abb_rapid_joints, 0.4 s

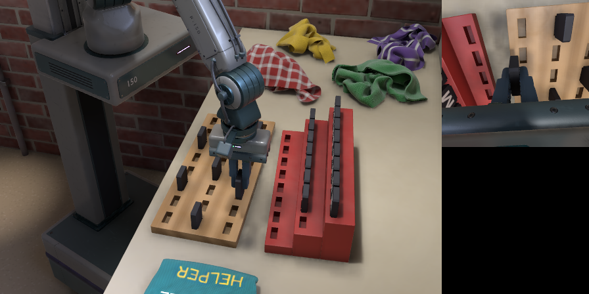R joints 28 47 12 98 -15 36 -119, 565 -177 110, 0 0 -100, -93 -37 0, 11. Torso joints 574. Base. Camera 1021 -840 821, -48 63 -61, 81 59 -3
MoveAbsJ [28.3,47.4,12.4,98.1,-15.4,36.0,-119.0], vmax, fine, tool0;
g_MoveTo 11.1;
Set_torso [574.1];
Set_base [0.0,0.0,0.0];

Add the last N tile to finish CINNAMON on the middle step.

MoveAbsJ [24.3,49.6,13.3,79.1,-12.6,52.6,-120.7], vmax, fine, tool0;
g_MoveTo 0.1;
Set_base [-0.1,0.0,0.0];
